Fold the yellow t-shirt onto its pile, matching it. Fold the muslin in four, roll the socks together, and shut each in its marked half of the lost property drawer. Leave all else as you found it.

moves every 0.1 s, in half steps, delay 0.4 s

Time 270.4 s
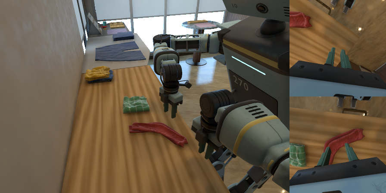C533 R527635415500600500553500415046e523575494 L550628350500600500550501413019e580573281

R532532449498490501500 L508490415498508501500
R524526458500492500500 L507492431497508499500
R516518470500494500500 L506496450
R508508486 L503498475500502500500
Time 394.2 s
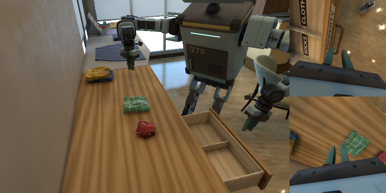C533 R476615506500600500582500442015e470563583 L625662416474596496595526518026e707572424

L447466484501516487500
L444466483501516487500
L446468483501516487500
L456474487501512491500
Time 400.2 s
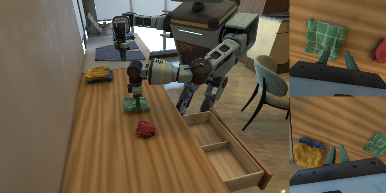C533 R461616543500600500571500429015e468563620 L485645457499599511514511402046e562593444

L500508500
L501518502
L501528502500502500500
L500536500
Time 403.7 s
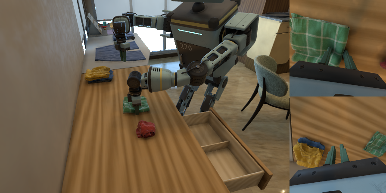C533 R461616543500600500571500429015e468563620 L484660457499600509513509401039e561598448

L498502512502500499493
L500502511
L499502509501500502493
hold
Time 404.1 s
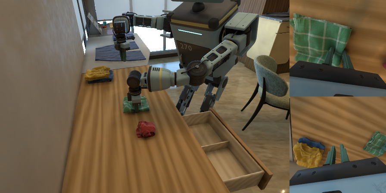C533 R461616543500600500571500429015e468563620 L484660459499600509513509401026e561598449

L500504500500500500496
hold
L500504500500500500497
L500506500
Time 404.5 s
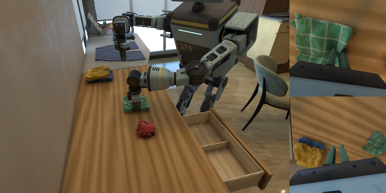C533 R461615543500600500571500429015e468563620 L484660461498599510513510401012e561599449

hold
hold
L500494500500500500497
L501486502
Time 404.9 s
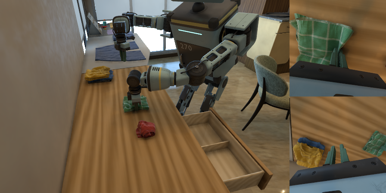C533 R461615543500600500571500429015e468563620 L484660461498599510513510401003e561599449

L501476502500498500500
L503466501500496500504
L501460502
L501460504502498499500
L501460504501498497500
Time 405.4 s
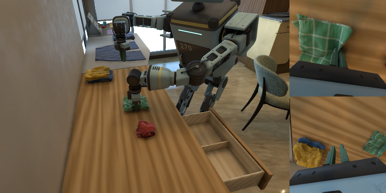C533 R461616543500600500571500429015e468563620 L484658462498599510513510401003e561598449

L501462504
L501468504500498500500
L501478502
L500488500
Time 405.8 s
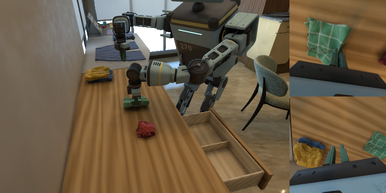C533 R461615543500600500571500429015e468563620 L484650462498599510515511402003e561595446

hold
hold
hold
hold
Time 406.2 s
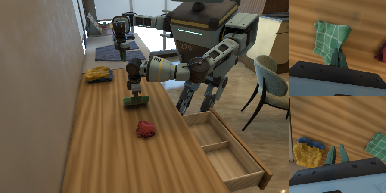C533 R461615543500600500571500429015e468563620 L484643463498599510516510402003e561592445

hold
L500502500
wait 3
L501490502
L501476504
L504462505497498499500
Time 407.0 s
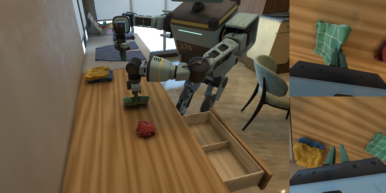C533 R461615543500600500571500429015e468563620 L484644463498599510516511402003e561592445

L508454503
L514448503497498499500
L520450503497498499500
L527458502497498499500
L536466499497498499500
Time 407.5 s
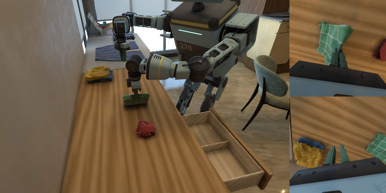C533 R461615543500600500571500429015e468563620 L485638463499600509517509402003e561589443

L543476496497498499500e528488463
L548484492497498499500e534490461
L549490489497498499500e538488459
L549492489e539486461
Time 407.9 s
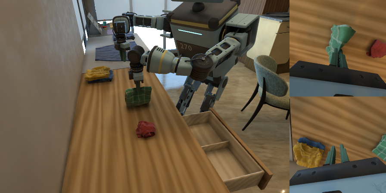C533 R461616543500600500571500429015e468563620 L490628464499600507518507402003e564586438

L551494488500498500500e539490463
L551494488500498500500
L551498488497498499500
L551498487
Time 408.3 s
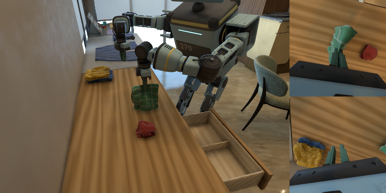C533 R461616543500600500571500429015e468563620 L501625462499600505520505402003e572584430

L551498487499498498500
L551500487
L551502487
L551500487
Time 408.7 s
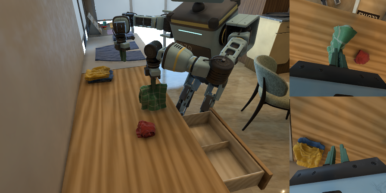C533 R461616543500600500571500429015e468563620 L512624460499600504521504402003e581584423

L551500487
L550500485
L550502485500498500500
L550502485
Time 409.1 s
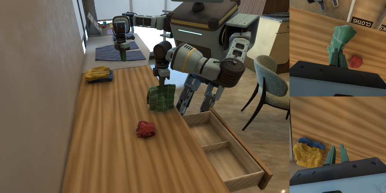C533 R461616543500600500571500429015e468563620 L522624457499600503522504402003e588584419

L550502485
L551500487
L551502487
L550502485
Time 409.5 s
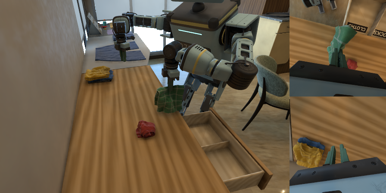C533 R461615543500600500571500429015e468563620 L533624454499600503522504403003e598585414

L550502485
L551504487500498500500
L551506487
L551508487
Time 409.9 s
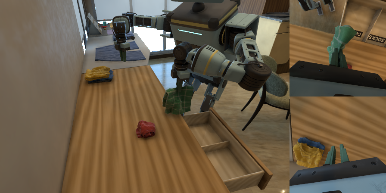C533 R461616543500600500571500429015e468563620 L544624451499600503522504403003e610585411

L549514487502500499500
L547520488
L543526490502500499500
L541530490503500501500
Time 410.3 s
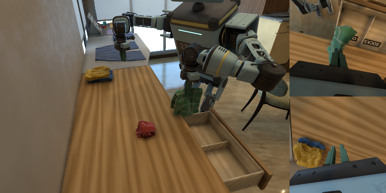C533 R461616543500600500571500429015e468563620 L556625448499600504523504403003e625584410

L538536492
L532538494502500499500
L522534496502500499500
L514524499
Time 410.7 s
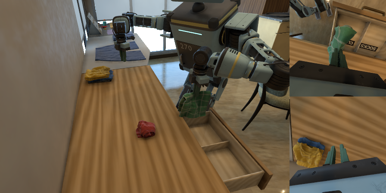C533 R461616543500600500571500429015e468563620 L566630445499600505523505403003e638584410

L508514499
hold
L500500500
hold
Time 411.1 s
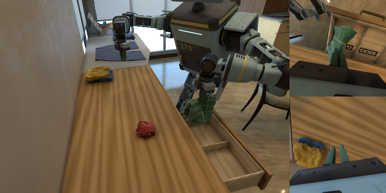C533 R461616543500600500571500429015e468563620 L572637444499600507523507403003e645585412

hold
hold
hold
hold
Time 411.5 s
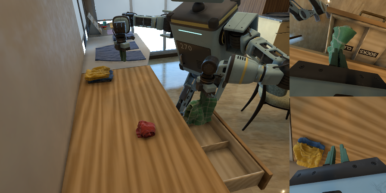C533 R461616543500600500571500429015e468563620 L573638444499600507523507403003e645585412

hold
hold
hold
hold
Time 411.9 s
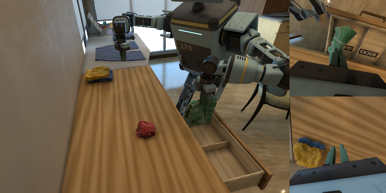C533 R461616543500600500571500429015e468563620 L573638444499600507523507403003e645585412

hold
hold
hold
hold
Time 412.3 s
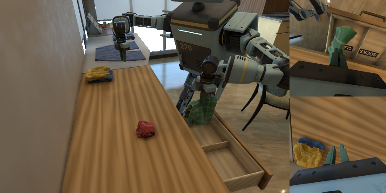C533 R461616543500600500571500429015e468563620 L573638444499600507523507403003e645585412

hold
hold
L500508500
L500516500501500502500
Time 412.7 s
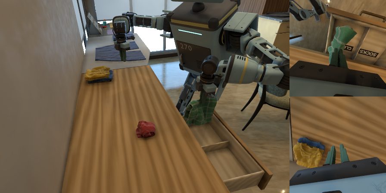C533 R461616543500600500571500429015e468563620 L573638444499600507523507403003e645585412

L498522501503500501500
L498528501
L500532500
L500532500501500502500
L499532503
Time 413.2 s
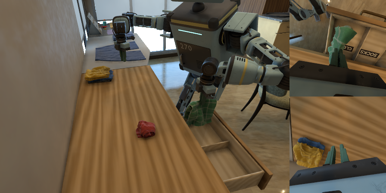C533 R461615543500600500571500429015e468563620 L573641444498600508523508403003e646586412

L499532503
L498530505502500499500
L498530507
L497530510
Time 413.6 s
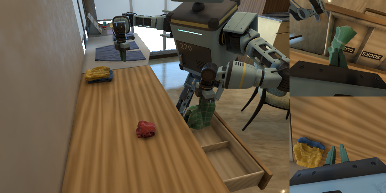C533 R461615543500600500571500429015e468563620 L573648444498600508523509403003e646589413

L497530510501500502500e496506501
L498530507
L500530504503500501500
L502532499
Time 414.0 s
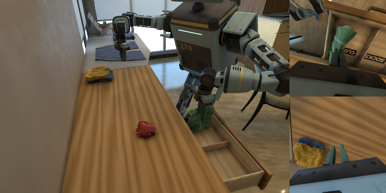C533 R461616543500600500571500429015e468563620 L572654445498600509523509403003e645591414

L501530491503500501500
L503524486504500500500
L506518478
L508514476503500501500
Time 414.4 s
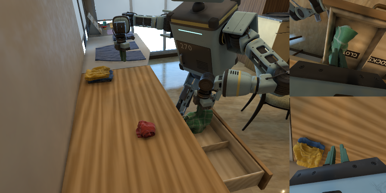C533 R461616543500600500571500429015e468563620 L572661447497599511523511403003e644593414

L509514473
L507516474503500501500
L505518474
L505518474
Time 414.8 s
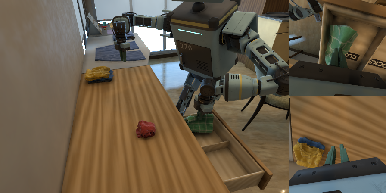C533 R461616543500600500571500429015e468563620 L573666442497599513523514404003e647593415

L506518478
L506516483502500499500
L504512488
L502506493
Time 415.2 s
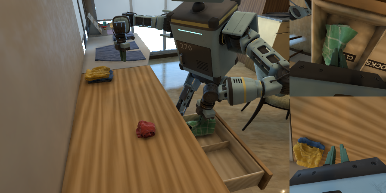C533 R461616543500600500571500429015e468563620 L574670437496599515523515404003e649593415

hold
hold
hold
L501504497
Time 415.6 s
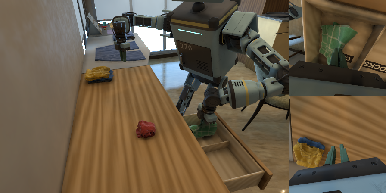C533 R461616543500600500571500429015e468563620 L575673434497599515522516404003e649593416

L502508493501500502500
L503508492
L503508492
L502508493
L502508493
L502508493
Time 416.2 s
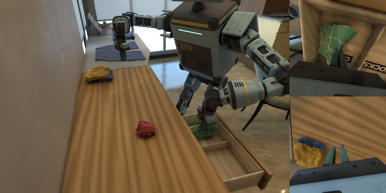C533 R461616543500600500571500429015e468563620 L576674433496599516522516404003e650593416

L502510493
L502510493
L502508493
L502508493502498499500
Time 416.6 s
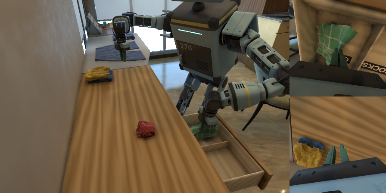C533 R461616543500600500571500429015e468563620 L576675432496599516522516404003e650593416

L502510495
L502510495
L503508492
L502508493
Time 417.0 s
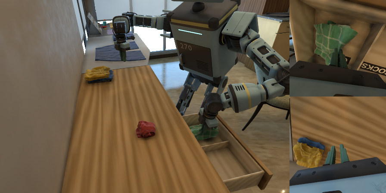C533 R461616543500600500571500429015e468563620 L576677430496599516522516404003e649594416

L502510495501500502500
L502510495
L502510493
L502510493
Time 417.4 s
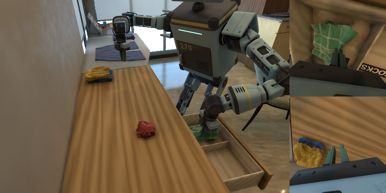C533 R461616543500600500571500429015e468563620 L577679428496599516523517404003e649595416

L502510495
L502508495
L500510496
L500510496
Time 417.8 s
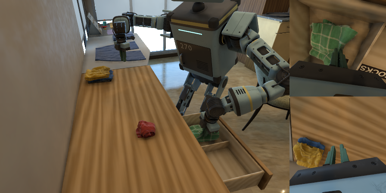C533 R461615543500600500571500429015e468563620 L577682427495598517523517404003e649595416

L502510495
L502510495
L500510496
L500510496
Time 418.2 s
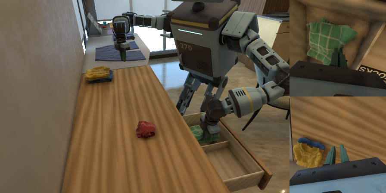C533 R461616543500600500571500429015e468563620 L577684426495598517523518404003e649596417

L500510496
L502512495
L502512495
L500510496
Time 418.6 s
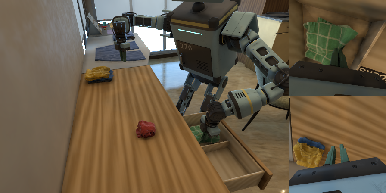C533 R461616543500600500571500429015e468563620 L578686425495598517523518404003e649597417

L500510496
L502510495
L502512495
L501512497
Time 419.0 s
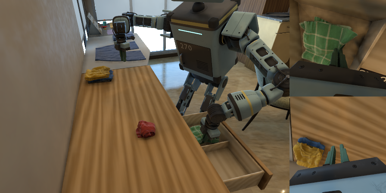C533 R461616543500600500571500429015e468563620 L578688424495598517523518404003e648598417

L499512498
L499510498
hold
L500500500
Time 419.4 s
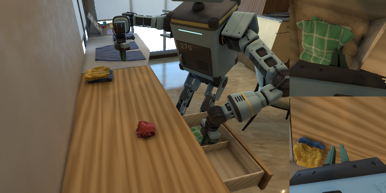C533 R461615543500600500571500429015e468563620 L578690423495598517523518404003e648599417

hold
hold
hold
hold
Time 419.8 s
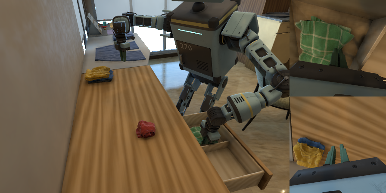C533 R461616543500600500571500429015e468563620 L578691423495598517523518404003e647599417

hold
L501500497499500498515
L501498497
L500496496
L500494496
L502494495
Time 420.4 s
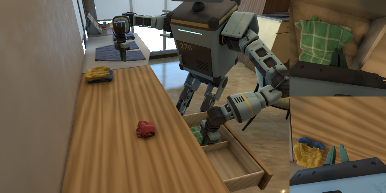C533 R461616543500600500571500429015e468563620 L578691423495598517523517404005e647599417

L500496496
hold
hold
hold
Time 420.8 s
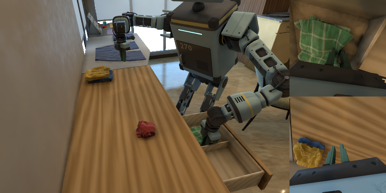C533 R461615543500600500571500429015e468563620 L579690422496599517523517404018e648598417

L503490497499502498500
L503480492497502499500
L503470490496500500500
L502462493495498498500
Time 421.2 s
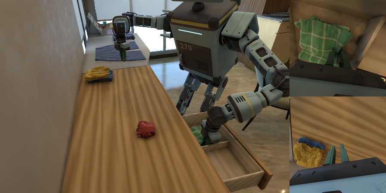C533 R461615543500600500571500429015e468563620 L579690421496599517523517404018e648598417

L501456497497492497500
L497454499497484499500
L497456499496480500500
L498456501495482498500
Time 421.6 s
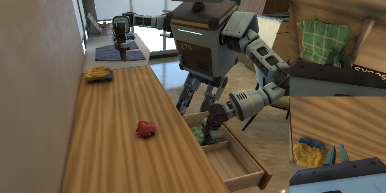C533 R461615543500600500571500429015e468563620 L579685420497599514523515404018e649596417

L498456501497484497500
L494456500497484499500
L496456501497486499500
L496456501497486499500
